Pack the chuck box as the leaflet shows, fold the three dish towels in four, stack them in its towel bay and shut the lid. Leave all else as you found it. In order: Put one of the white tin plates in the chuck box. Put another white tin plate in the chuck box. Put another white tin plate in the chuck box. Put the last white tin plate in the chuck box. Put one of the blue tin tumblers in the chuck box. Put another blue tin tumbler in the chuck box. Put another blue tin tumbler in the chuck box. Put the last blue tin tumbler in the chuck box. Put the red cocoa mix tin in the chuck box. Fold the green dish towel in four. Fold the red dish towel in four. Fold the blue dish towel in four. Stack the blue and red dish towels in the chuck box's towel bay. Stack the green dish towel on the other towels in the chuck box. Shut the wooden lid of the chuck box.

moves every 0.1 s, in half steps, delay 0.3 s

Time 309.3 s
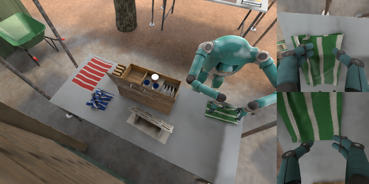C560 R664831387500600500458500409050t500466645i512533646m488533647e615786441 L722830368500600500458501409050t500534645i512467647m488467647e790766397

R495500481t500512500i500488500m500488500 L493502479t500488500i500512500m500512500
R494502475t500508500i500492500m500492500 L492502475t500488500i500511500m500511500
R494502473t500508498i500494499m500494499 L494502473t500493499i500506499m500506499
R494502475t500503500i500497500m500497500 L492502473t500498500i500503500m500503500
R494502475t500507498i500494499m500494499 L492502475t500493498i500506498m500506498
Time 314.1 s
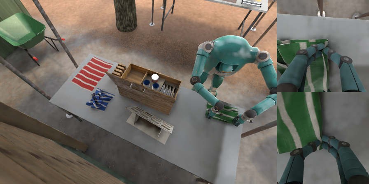C560 R660842372500600500458500409001t500486645i512505647m488504647e624784437 L718840354500600500458500409000t500510647i512496647m488491647e779771395

hold
Lt500483491
hold
R500502500 L502504500
R500492500 L502492500
R500478500m500489494 L502478498
R498466500498500500500i500488495 L499464496
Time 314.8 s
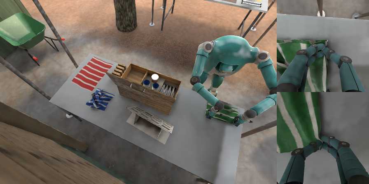C560 R660842372500600500458500409000t500489644i512503646m488502646e624784437 L718840353500600500458500409000t500508646i512496646m488495646e779771395

R498462498i500489495 L499460494498500502500
R497458496496500503500 L497456490496500503500
R495452495493500505500 L496450486492500503500
R495446491491500505500 L493444483490500503500
R494442489491500505500e487470494 L493442481488500504500
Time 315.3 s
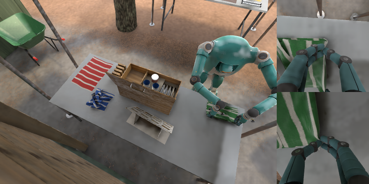C560 R660835372500600499458499409000t500489644i512502646m488502646e622782436 L718833352499600499458498409000t500508645i512496646m488496646e780768395

R494440489489500506500e487468494 L491440477489500506500
R494440489489500506500e487470494 L491440477489500506500
R492440485487500506500e491472493 L490440475487500506500
R491442481487500506500 L488442473487500506500
R488442475487500506500 L485442468487500506500
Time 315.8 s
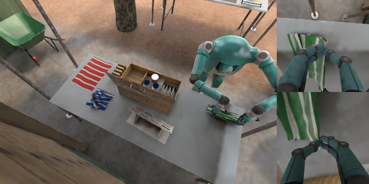C560 R659819369495599489458488410000t500489644i512502646m488502646e619776435 L715817347495599489458488410000t500508645i512496646m488496646e782761394

R486448472487500506500 L485450464485500506500
R483452466485500508500 L482454458485500508500
R482456462483500509500 L481458454485500508500
R480458461483500509500 L479460453483500507500
R480460459485500506500 L479460455483500507500
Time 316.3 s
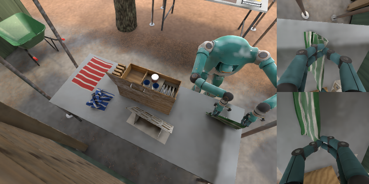C560 R656804362489597477459474413000t500489644i512502646m488502646e618768433 L711802339489596476459474413000t500508645i512496646m488496646e781755393

R480460459485500506500 L481460452483500507500
R480460459483500509500 L481462452485500506500
R480460459483498509500 L479462453485500508500
R480462461485500508500 L481462456485498508500
R488476475491500505500 L490476473488498504500
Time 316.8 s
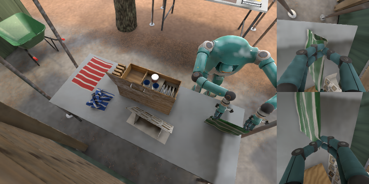C560 R651793351483591463461459418000t500489644i512502646m488502646e619761431 L706791326482591463461459418000t500508645i512496646m488496646e776751392

L499492490
hold
R498502500
hold
hold
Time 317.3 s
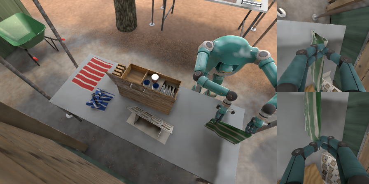C560 R647786344479587455464450421000t500490644i512502646m488502646e620756430 L702784318479587455463450422000t500507645i512496646m488496646e771749391

hold
hold
hold
hold
hold
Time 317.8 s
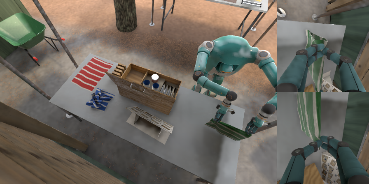C560 R647786344478586455464450422000t500490644i512502646m488502646e620756430 L702784318479587454463450422000t500507645i512496646m488496646e772749391

hold
hold
hold
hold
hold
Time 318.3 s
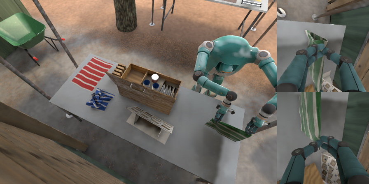C560 R647786344478586454464450422000t500490644i512502646m488502646e620756430 L702784318479587454463450422000t500507645i512496646m488496646e772749391

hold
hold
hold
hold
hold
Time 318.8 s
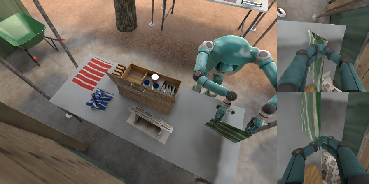C560 R647786344478586455464450422000t500490644i512502646m488502646e620756430 L702784318479587454463450422000t500507645i512496646m488496646e772749391

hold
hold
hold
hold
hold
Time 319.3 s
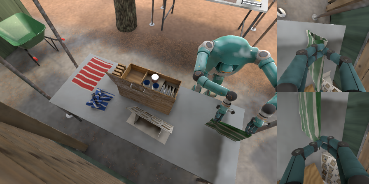C560 R647786344478586455464450422000t500490644i512502646m488502646e620756430 L702784318479587454463450422000t500507645i512496646m488496646e772749391

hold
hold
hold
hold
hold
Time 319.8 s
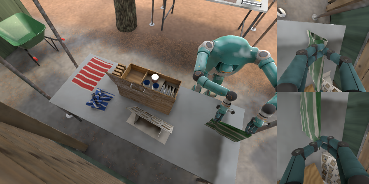C560 R647786344478586455464450422000t500490644i512502646m488502646e620756430 L702784318479587454463450422000t500507645i512496646m488496646e772749391

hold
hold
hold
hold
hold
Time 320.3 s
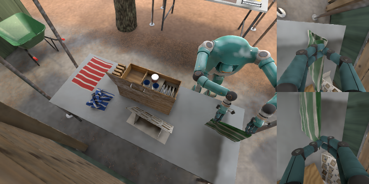C560 R647786344478586455464450422000t500490644i512502646m488502646e620756430 L702784318479587454463450422000t500507645i512496646m488496646e772749391

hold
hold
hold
R507512517 L509512517
R515522532 L517522534
R518528540e478522513 L522526541
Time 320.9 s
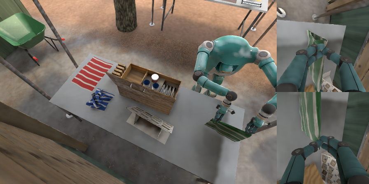C560 R647786344478586455464450422000t500490644i512502646m488502646e620756430 L702784318479587454463450422000t500507645i512496646m488496646e772749391

R518526540 L522524539
R518528540 L520526539
R518528540 L520530541502500502500
R518532540500500500500 L521530543500500502500
R518534540498500500500 L521534543
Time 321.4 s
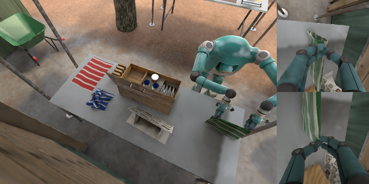C560 R651791352479586454464449422000t500490644i512502646m488502646e616761432 L706789327479586454463450422000t500507645i512496646m488496646e780751392

R518538542 L520538541500500500500
R516542540498500500500 L520542541498500500500
R518544540498500502500 L520544541498500502500
R518544540498500502500 L518546542498500502500
R518546540498500502500e494526513 L520546541498500502500
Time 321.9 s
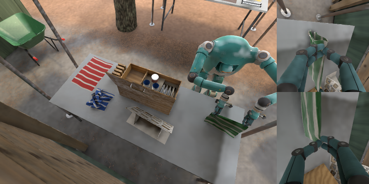C560 R656800363479586453464448422000t500490644i512502646m488502646e613769436 L711798337478586453464449422000t500507645i512496646m488496646e791755396

R518548538496500503500 L520546541498500500500
R518544538 L518544540496500501500
R518546540498500500500 L518546540496500503500e529512518
R518544538496500501500 L518544540
R517542536496500503500 L518542540498500502500
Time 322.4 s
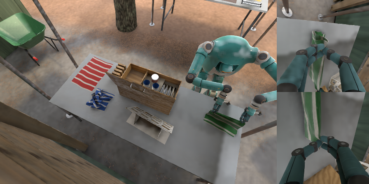C560 R661813374477584451465445424000t500490644i512502646m488502646e611777439 L716810348477584451464446424000t500507645i512496646m488496646e800761400

R515540536496500503500 L518540538496500503500
R515540536496500503500 L517540536
R517538536 L517538536496500501500
R517538536496500503500 L517536536496500501500
R515538536e506522511 L517536536496500503500
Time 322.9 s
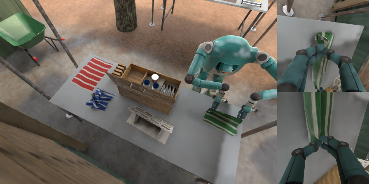C560 R666824384476582448465442426000t500490644i512502646m488502646e612786443 L721822358475582448466443426000t500507645i512496646m488496646e807765406

R515538536496500501500e506520511 L515538536496500503500
R517538534496500501500 L515538536496500503500
R515536532496500503500 L515534532
R509522521 L511520521498500500500
Rt500513494
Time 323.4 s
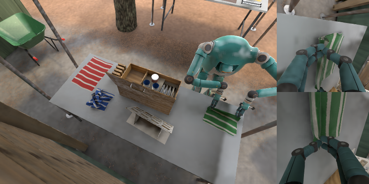C560 R670834394475579445466439428000t500490644i512502646m488502646e613793447 L725832368474580445466439428000t500507645i512496646m488496646e813770411

L500502500
hold
R500500500 L500500500
hold
hold
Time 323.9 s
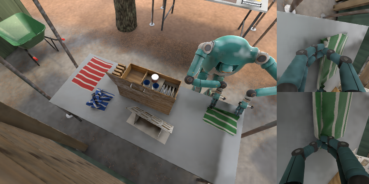C560 R672838397474579444467438429000t500490644i512502646m488502646e615796449 L727836372474579444467438429000t500507645i512496646m488496646e815773414

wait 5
B496501500
B485502500
B470504500
B461506500
B462506500
B473504500
